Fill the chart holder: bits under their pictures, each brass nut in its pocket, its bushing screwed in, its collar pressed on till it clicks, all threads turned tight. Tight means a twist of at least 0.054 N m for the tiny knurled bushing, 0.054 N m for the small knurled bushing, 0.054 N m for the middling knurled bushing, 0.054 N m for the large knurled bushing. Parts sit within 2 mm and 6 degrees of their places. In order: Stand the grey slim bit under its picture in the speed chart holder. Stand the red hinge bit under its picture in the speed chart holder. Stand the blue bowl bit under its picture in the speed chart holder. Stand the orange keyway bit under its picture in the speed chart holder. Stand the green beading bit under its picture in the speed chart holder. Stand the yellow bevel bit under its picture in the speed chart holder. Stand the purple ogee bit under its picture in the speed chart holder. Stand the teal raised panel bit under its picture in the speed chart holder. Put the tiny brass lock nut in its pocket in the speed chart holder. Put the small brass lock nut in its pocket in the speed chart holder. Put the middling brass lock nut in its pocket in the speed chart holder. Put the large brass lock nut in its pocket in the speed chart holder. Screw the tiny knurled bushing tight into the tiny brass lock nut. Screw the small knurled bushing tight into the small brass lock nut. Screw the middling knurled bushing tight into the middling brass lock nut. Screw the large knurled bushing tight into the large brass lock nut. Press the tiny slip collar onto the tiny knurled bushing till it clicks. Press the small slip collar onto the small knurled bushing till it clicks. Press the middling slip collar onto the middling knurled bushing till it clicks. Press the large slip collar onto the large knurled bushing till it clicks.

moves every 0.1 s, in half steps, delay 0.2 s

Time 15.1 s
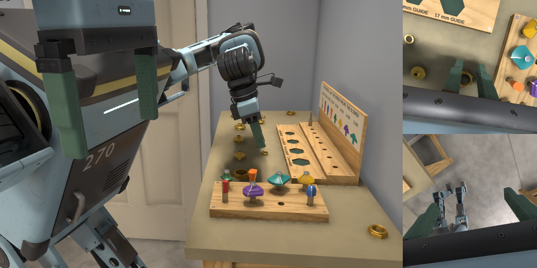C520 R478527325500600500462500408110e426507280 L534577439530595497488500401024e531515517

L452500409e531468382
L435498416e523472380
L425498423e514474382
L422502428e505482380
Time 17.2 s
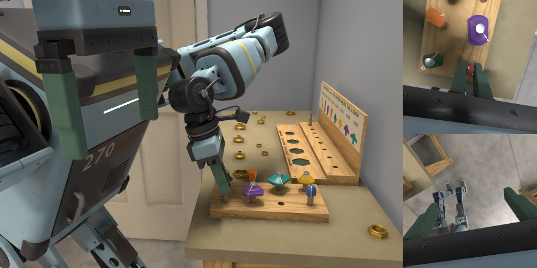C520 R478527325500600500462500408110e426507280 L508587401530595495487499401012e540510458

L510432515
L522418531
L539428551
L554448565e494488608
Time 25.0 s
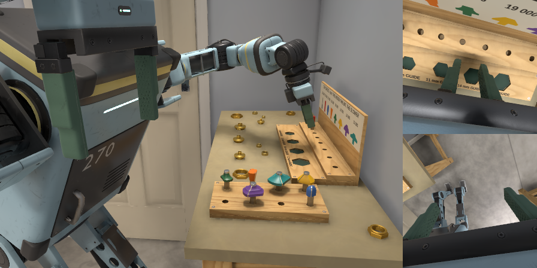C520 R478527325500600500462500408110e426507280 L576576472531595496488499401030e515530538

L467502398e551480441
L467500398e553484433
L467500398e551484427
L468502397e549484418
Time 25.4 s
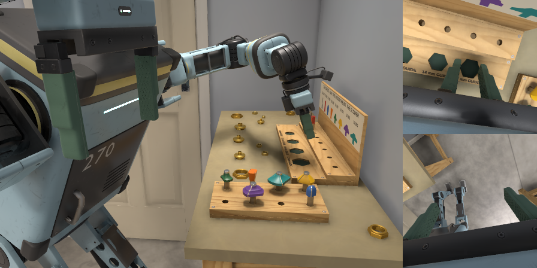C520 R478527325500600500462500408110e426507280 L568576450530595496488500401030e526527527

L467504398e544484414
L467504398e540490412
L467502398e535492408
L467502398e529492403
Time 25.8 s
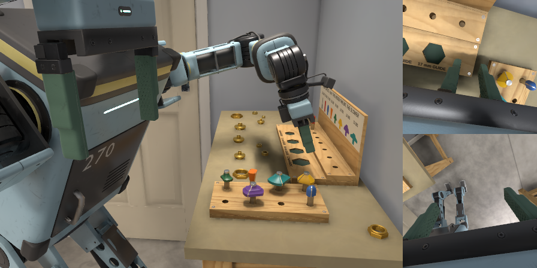C520 R478527325500600500462500408110e426507280 L561577428530595496488500401030e537523509

L468504400e522492400
L469508402e516496402
L472510409499502498500e510498407
L486524436
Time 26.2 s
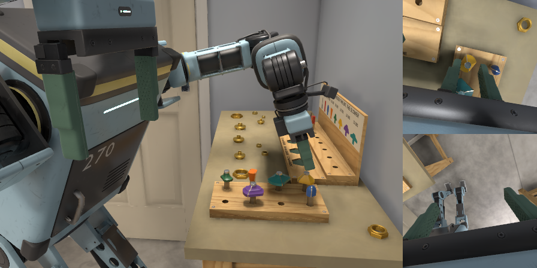C520 R478527325500600500462500408110e426507280 L555577409530595496488500401030e543521488

L503540470
L511544492
L512536499
L507522500
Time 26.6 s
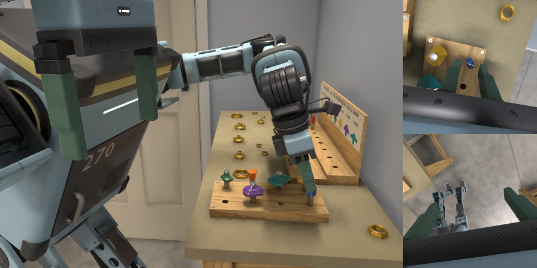C520 R478527325500600500462500408110e426507280 L552584395530595496487500401030e545523473

hold
hold
L501500502
hold
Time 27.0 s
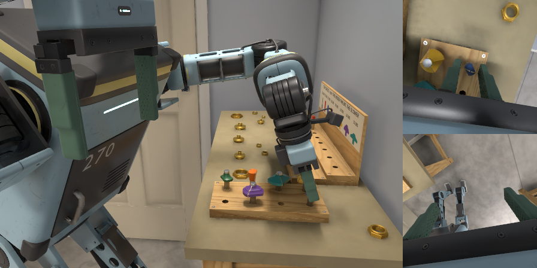C520 R478527325500600500462500408110e426507280 L553588395530595495487499401030e545527473

hold
L500500500500500500470
hold
hold
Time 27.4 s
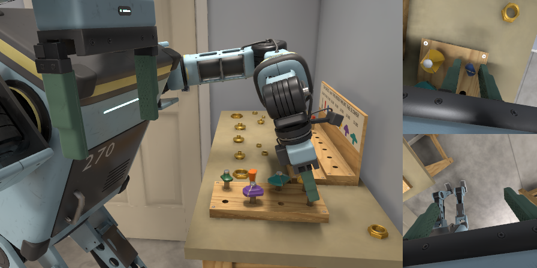C520 R478527325500600500462500408110e426507280 L553588395530595495487499401030e545527473

hold
L500492500
L500472500
L502446503
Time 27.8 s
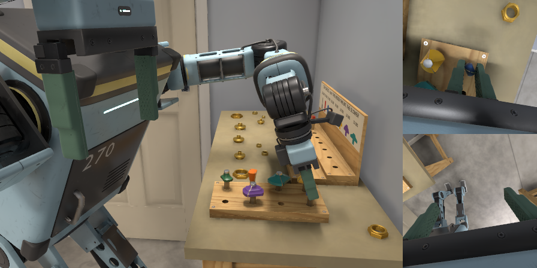C520 R478527325500600500462500408110e426507280 L553588395530595495487499401018e545527473

L506424518e495458521
L514418539e490454541
L523430562e488464563
L528456581
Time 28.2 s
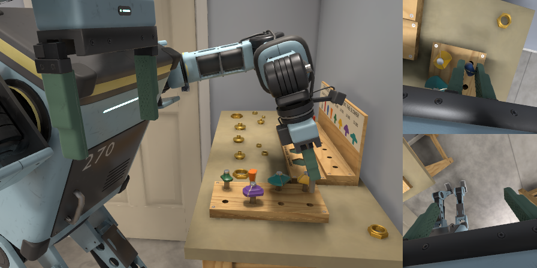C520 R478527325500600500462500408110e426507280 L554575397530595495487499401018e544521475

L532478593
L534494599
L536500602
L535500600e468510589
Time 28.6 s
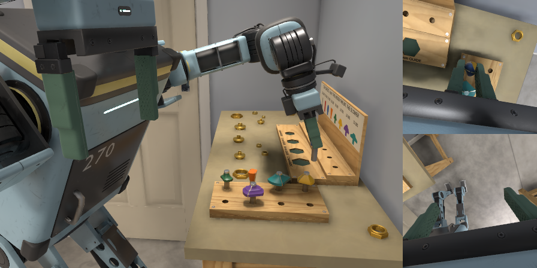C520 R478527325500600500462500408110e426507280 L560567412530595495487499401018e542517492

L535500600
L534500599
L536500598
L537498599
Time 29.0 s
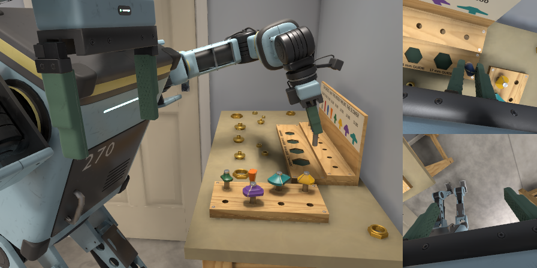C520 R478527325500600500462500408110e426507280 L568567437530595495487499401018e535521512

L535500600
L535500600e455512554
L535500600e456510549
L535500600e457510543
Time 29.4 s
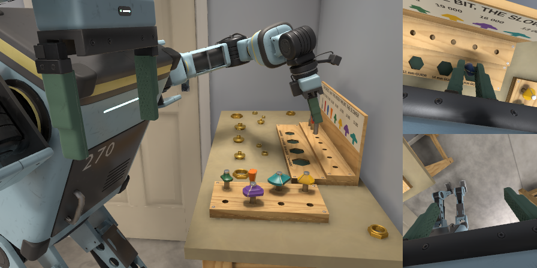C520 R478527325500600500462500408110e426507280 L576567458531595495487499401018e526525527

L533500602e461514538
L534500599
L534504599
L532518593
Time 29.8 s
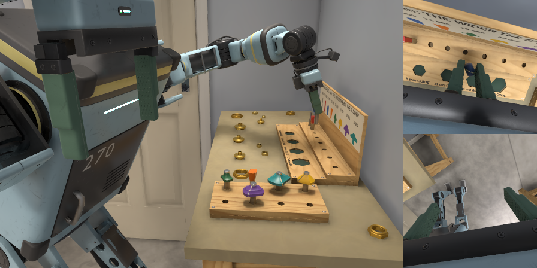C520 R478527325500600500462500408110e426507280 L584567480531595495487499401018e516528537

L527544579
L520562559
L512556533
L505538514
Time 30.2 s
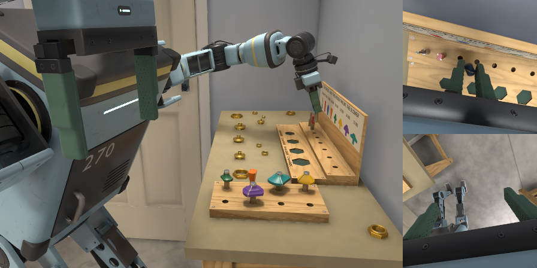C520 R478527325500600500462500408110e426507280 L591573498531595495487499401018e510531542

L501516502
L500504500
hold
hold
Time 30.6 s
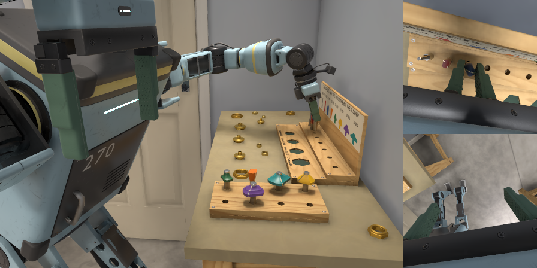C520 R478527325500600500462500408110e426507280 L592580501531595495487499401018e509533543

L499502498
L499506498501500502500
L500510500
L500510500501500502500
L500512500
L500512500503500500500
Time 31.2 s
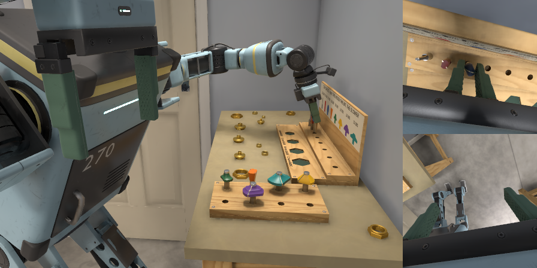C520 R478527325500600500462500408110e426507280 L592582501530595495487499401018e509534543

L498512501
L500510500
L501510502
L500510500
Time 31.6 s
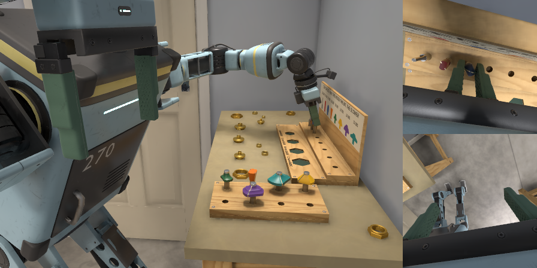C520 R478527325500600500462500408110e426507280 L592584501530595497487500401018e510534543

L498510501
hold
L500502500500500500510
L500500500501500502507
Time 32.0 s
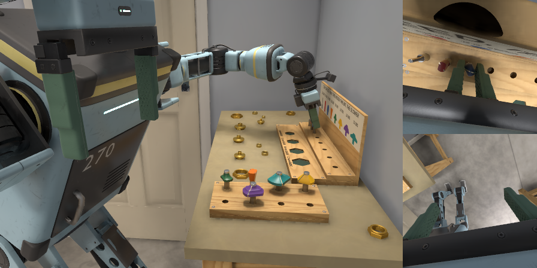C520 R478527325500600500462500408110e426507280 L592586501530595496487500401018e510534543

hold
hold
hold
hold
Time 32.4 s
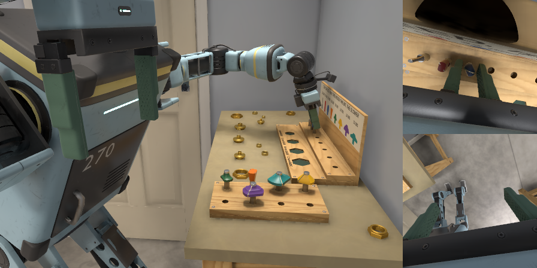C520 R478527325500600500462500408110e426507280 L592586501530595497487501401025e510534543

hold
hold
hold
hold
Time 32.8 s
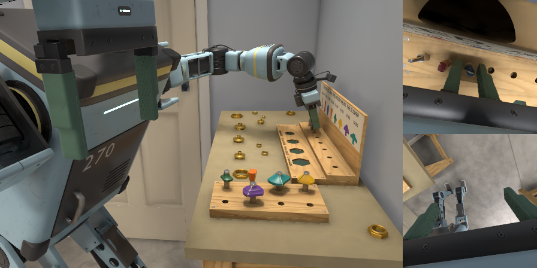C520 R478527325500600500462500408110e426507280 L592586501530595497487501401025e510534543

hold
hold
L493480500
L485458496
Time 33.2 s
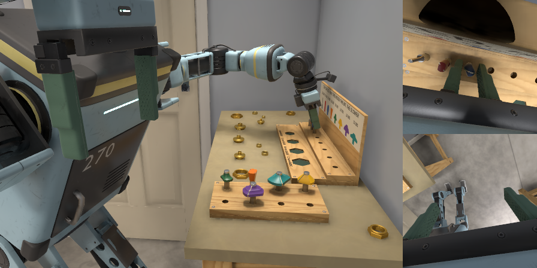C520 R478527325500600500462500408110e426507280 L592586501530595497487501401025e510534543

L469452478
L455460454
L443476435500502500500
L438488421499502498510
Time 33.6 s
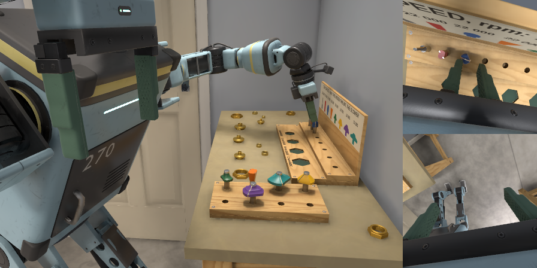C520 R478527325500600500462500408110e426507280 L588579499530595497487501401025e508534544

L437496415498502501500e511492495
L438498414498504501500e519488489
L439498415e526488484
L438500414e531490478
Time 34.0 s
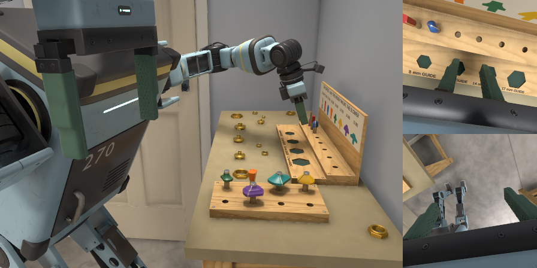C520 R478527325500600500462500408110e426507280 L573576481530595496486500401035e509533543

L438498414498502501500e538486470
Re498498501 L439498415498504501500e542484462
L439500415e546482455
L438500414500502500500e554482444
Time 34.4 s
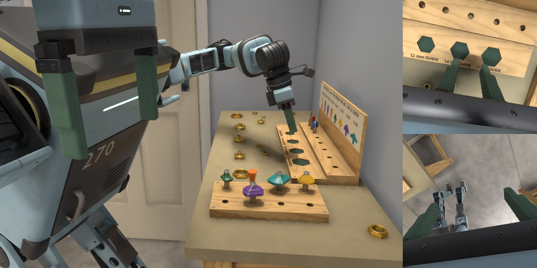C520 R478527325500600500462500408110e426507280 L560576463530595495484500401035e515530538

L438498414500502500500e557480435
L437498412498504501500e555476426
L437500415e553474416
L437500415500502500500
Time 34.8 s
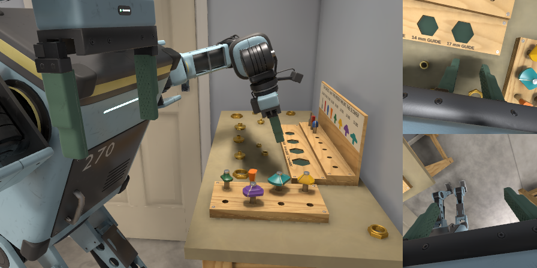C520 R478526325500600500462500408110e426507280 L546576445530595495482500402035e526526526

L437500415500502500500
L437500415498504501500
L440506420
L449512428e523488398
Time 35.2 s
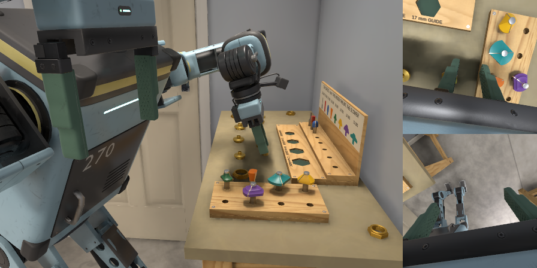C520 R478527325500600500462500408110e426507280 L534576429530595495481501402035e538521506

L471526452
L496538478499502498500
L511542495
L512536499
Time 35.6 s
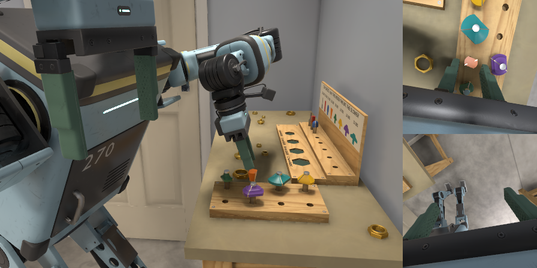C520 R478527325500600500462500408110e426507280 L524579414530595494479500402035e543519486

L506520498
L502506499
hold
hold
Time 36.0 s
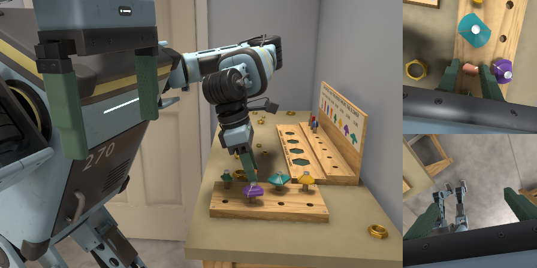C520 R478527325500600500462500408110e426507280 L525586414530595494479500402035e544524485

L500500500500500500464
hold
hold
hold
L500496500
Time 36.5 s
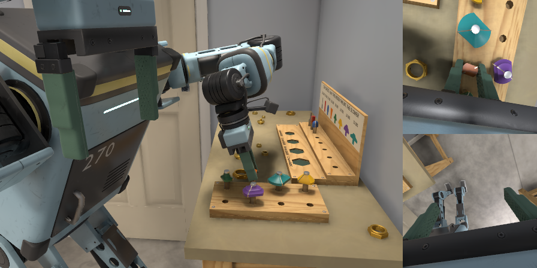C520 R478527325500600500462500408110e426507280 L525586414530595493479500402023e544524485

L500478500
L503460505
L521458526500498500500
L541466550e483488579
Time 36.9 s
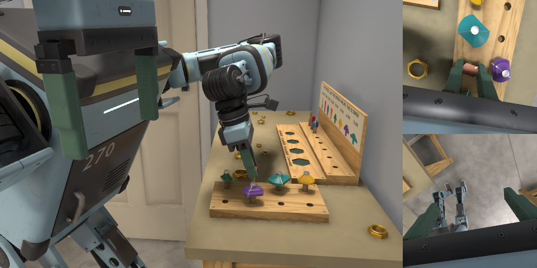C520 R478527325500600500462500408110e426507280 L525583414530595493479500402023e544523485

L557478570e472496599
L566490578500498500500e465508606
L567496580500496500500e461518600
L565498581e456520596
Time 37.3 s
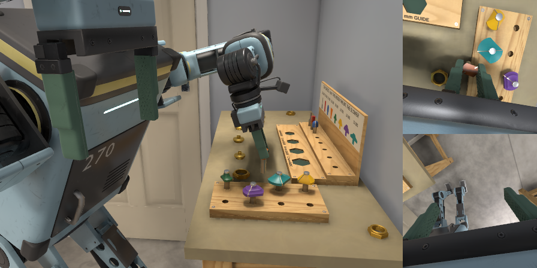C520 R478527325500600500462500408110e426507280 L535576425530595493479499402023e540520500

L565496581500498500500e452516581
L565496581500496500500
L565498581
L567498580502496499500
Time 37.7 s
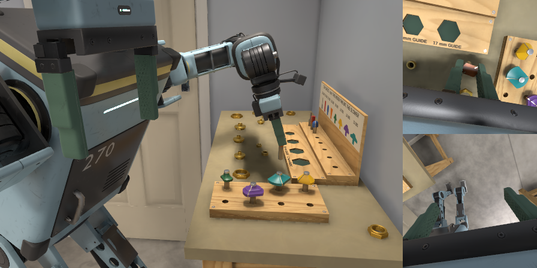C520 R478527325500600500462500408110e426507280 L549576442529595493482499402023e531524520

L567498580
L565498581
L564498579500498500500
L564500579500496500500
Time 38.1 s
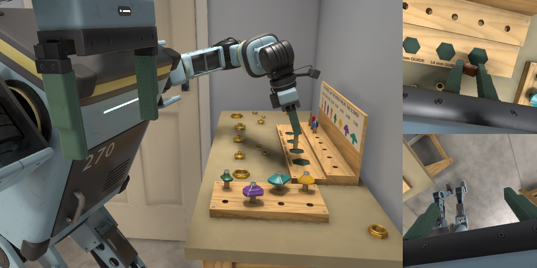C520 R478527325500600500462500408110e426507280 L564575459530595494484499401023e521528533

L564500579
L567498580e483502517
L564498579502496499500e488500511
L558502571e495500506
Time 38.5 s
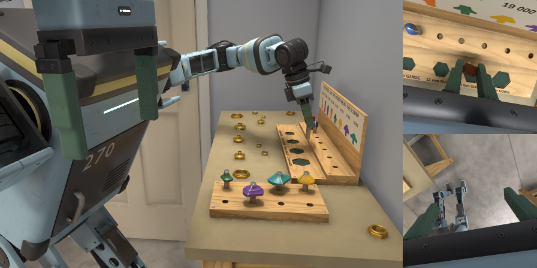C520 R478527325500600500462500408110e426507280 L578575476530595494485499401023e515531539

L542512551e498504504
L524518527e500504503
L510514510e498502501
hold
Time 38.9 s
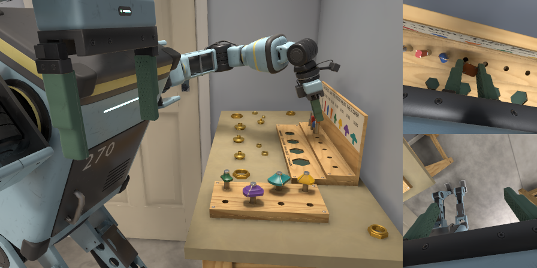C520 R478527325500600500462500408110e426507280 L589577489530595495487499401023e513531540

L500500500
hold
hold
L500504500
L500508500
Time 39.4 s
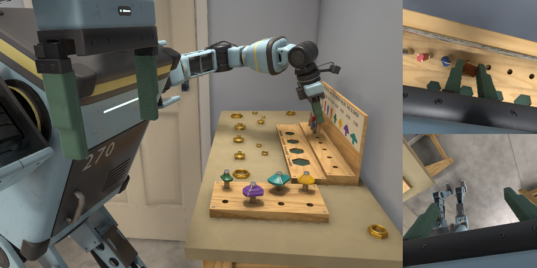C520 R478527325500600500462500408110e426507280 L590578490531595495487499401023e513532540

L498512501
L498512501
L498512501
L500510500
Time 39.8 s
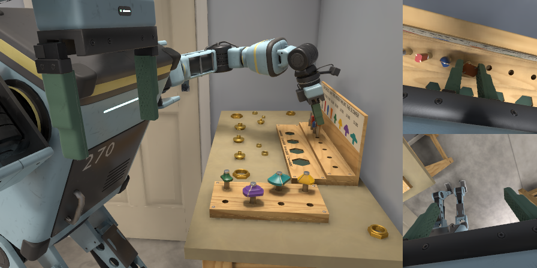C520 R478527325500600500462500408110e426507280 L590580490531595495487499401023e513532540

L500512500500498500500
L500512500
L500510500
L500510500
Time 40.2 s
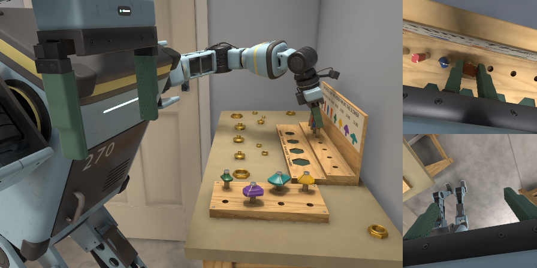C520 R478527325500600500462500408110e426507280 L590582490530595495488499401023e513532540

hold
L500502500500500500510
L500500500500500500508
hold
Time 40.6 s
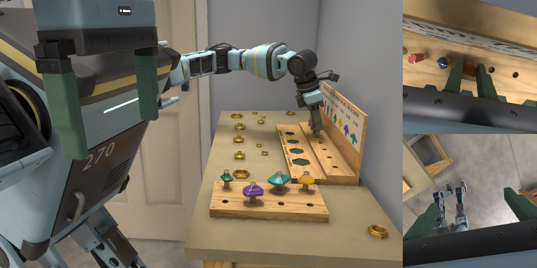C520 R478527325500600500462500408110e426507280 L590584490530595495488499401023e513533540

hold
hold
hold
hold
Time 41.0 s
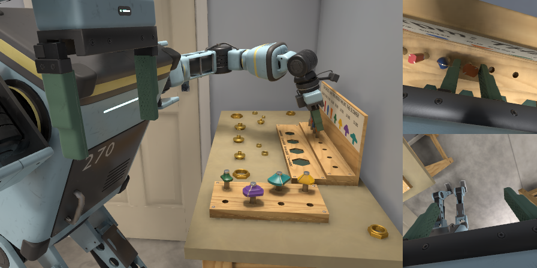C520 R478527325500600500462500408110e426507280 L590584490530595495488499401031e513533540

L493478500
L483458497
L464454481500498500500
L445464461500494500500
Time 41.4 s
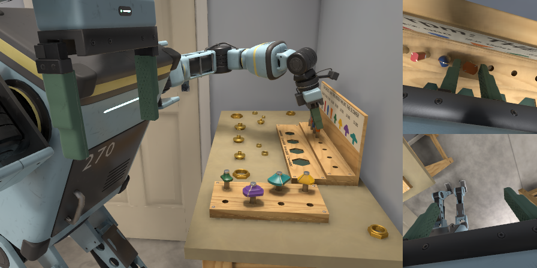C520 R478527325500600500462500408110e426507280 L589581490531595495488499401031e513533540

L434478442500490500500
L428494431500488500511
L426500425500488500500
Re500500500 L428502424498488501500e523486481
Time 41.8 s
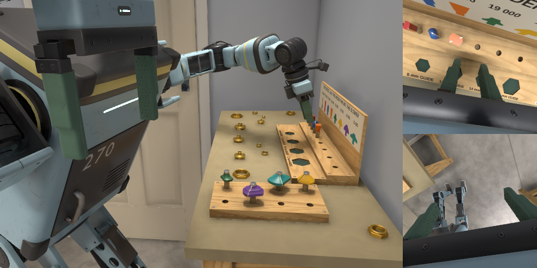C520 R478527325500600500462500408110e426507280 L579575483531595497492499400031e511532542

L430502422498488501500e532482472
L430500422501488502500e542482462
L432502419501488502500e551482451
L433502417498488501500e552476443
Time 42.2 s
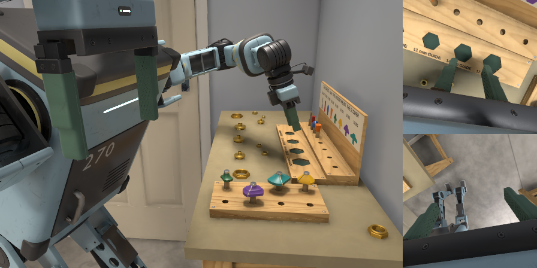C520 R478527325500600500462500408110e426507280 L561575465531595500502499400042e516529538

L433504417498488501500e556476430
L433502417500488500500
L432504419500488500500
L428504421498488501500
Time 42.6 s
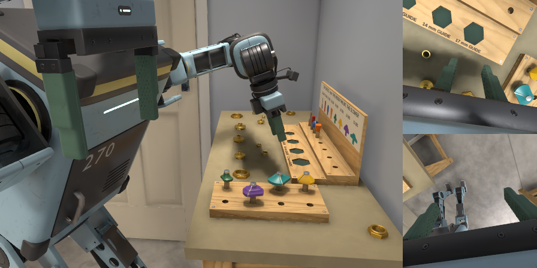C520 R478527325500600500462500408110e426507280 L548576450531595503510500400042e527525525

L423506427498488501500
L421506431500488500500e537476387
L418506433500488500500e530478380
L416506435498488501500e519484376
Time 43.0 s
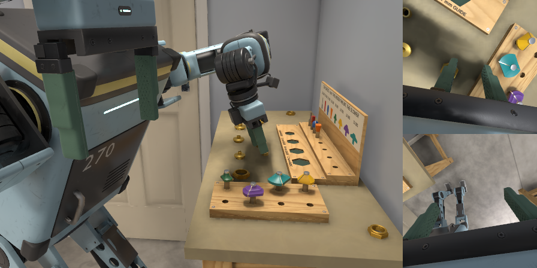C520 R478527325500600500462500408110e426507280 L530577431530595506520500402042e539521503

L418512441498488501500e511488381
L426516448498490501500
L457530467500492500500
L491540487
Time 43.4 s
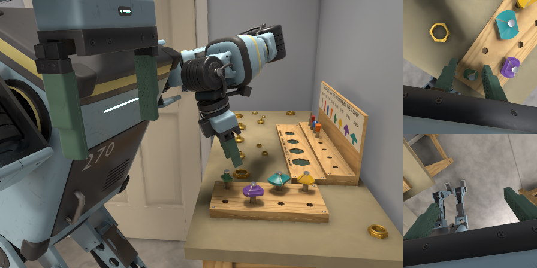C520 R478527325500600500462500408110e426507280 L513579418530595509528500404042e543517477

L508544501
L511536505
L507520503
L503506500
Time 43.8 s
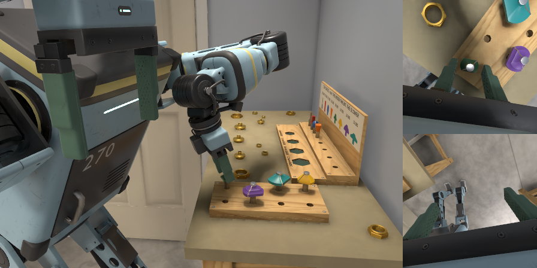C520 R478527325500600500462500408110e426507280 L510587416529595510531500405042e544521467

hold
hold
L501500502500500500460
L500500500500500500460
L500500500500500500460
